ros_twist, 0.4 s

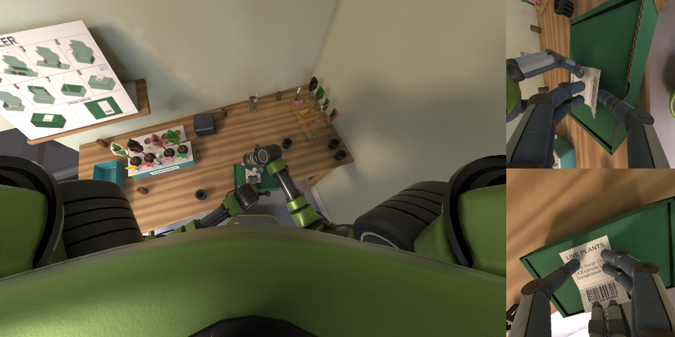R 405 0 88, 5 -2 -100, -20 -98 1, 30, tips 0 -24 145, 12 23 147, -12 24 146. L 330 -4 102, 73 -10 -67, -68 -6 -73, 16, tips 0 17 146, 12 -16 147, -12 -16 147. Base. Head 0 69. Camera 87 0 910, 36 0 -93, 0 -100 0

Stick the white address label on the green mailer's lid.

right_twist: {linear: {x: -0.002, y: -0.001, z: -0.008}, angular: {x: 0.00, y: 0.00, z: 0.00}}
right_gripper: {position: 0.029}
right_thumb: {thumb_x: 0.000, thumb_y: 0.004, thumb_z: -0.001}
right_index: {index_x: 0.000, index_y: -0.005, index_z: -0.003}
right_middle: {middle_x: 0.000, middle_y: 0.001, middle_z: -0.003}
left_twist: {linear: {x: -0.001, y: 0.000, z: 0.001}, angular: {x: 0.00, y: 0.00, z: 0.00}}
left_gripper: {position: 0.015}
left_thumb: {thumb_x: 0.000, thumb_y: -0.003, thumb_z: 0.001}
left_index: {index_x: 0.000, index_y: 0.000, index_z: 0.000}
left_middle: {middle_x: 0.000, middle_y: 0.000, middle_z: 0.000}
cmd_vel: {linear: {x: 0.000, y: 0.000}, angular: {z: 0.000}}
head: {pan: 0.00, tilt: 0.00}
